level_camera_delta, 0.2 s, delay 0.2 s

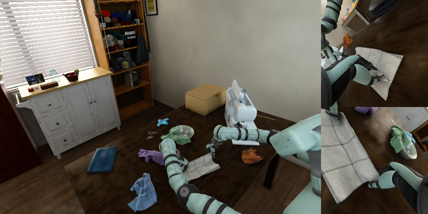R 261 823 834, 20 95 -24, -63 31 71, 0, tips 12 35 106, 15 42 105, 4 37 105. L 55 822 738, -14 99 8, -99 -14 -1, 0, tips 12 -33 104, 17 -43 104, 4 -44 103. Base. Camera 845, -4 47 88, 100 8 0

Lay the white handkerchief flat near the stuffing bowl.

R500503501498501498500t502518493i501488495m500496498 L499502502502500501500t501497499i500502499m500502499 B500500500
